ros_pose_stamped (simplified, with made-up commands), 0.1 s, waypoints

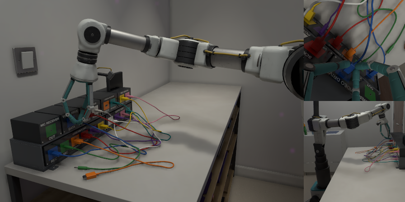R 725 -75 127, 25 3 -97, -22 98 -3, 9, tips 0 -17 199, 6 4 197, -4 7 198. Base. Camera 199 549 393, 37 -89 -25, -93 -38 -1
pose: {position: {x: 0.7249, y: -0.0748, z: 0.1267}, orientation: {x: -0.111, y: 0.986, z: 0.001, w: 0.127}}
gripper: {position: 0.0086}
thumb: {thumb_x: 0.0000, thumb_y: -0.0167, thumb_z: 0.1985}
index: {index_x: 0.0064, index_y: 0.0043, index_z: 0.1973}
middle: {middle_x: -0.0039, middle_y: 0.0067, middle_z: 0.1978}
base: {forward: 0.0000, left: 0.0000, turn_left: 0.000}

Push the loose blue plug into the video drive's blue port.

pose: {position: {x: 0.7274, y: -0.0751, z: 0.1275}, orientation: {x: -0.111, y: 0.985, z: 0.001, w: 0.129}}
gripper: {position: 0.0000}
thumb: {thumb_x: 0.0000, thumb_y: -0.0043, thumb_z: 0.1947}
index: {index_x: -0.0076, index_y: -0.0036, index_z: 0.1916}
middle: {middle_x: 0.0066, middle_y: -0.0044, middle_z: 0.1919}
base: {forward: 0.0001, left: 0.0003, turn_left: 0.000}
